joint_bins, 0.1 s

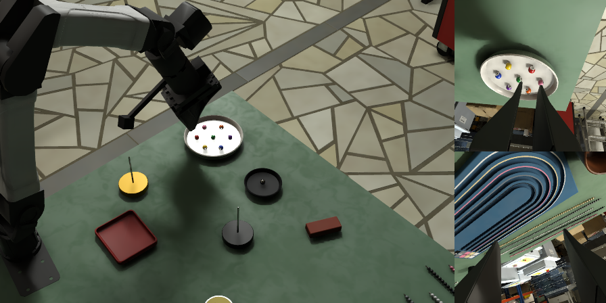R joints -8 -28 129 44 83 11, 316 -307 130, 59 3 -81, 22 95 20, 75. L joints -12 13 106 38 80 -16, 434 364 55, 42 -8 -91, 11 99 -4, 19. Camera 27 -423 898, 37 58 -72, 85 -53 0

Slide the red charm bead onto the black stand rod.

128 128 128 128 128 128 255 128 130 127 128 129 126 66
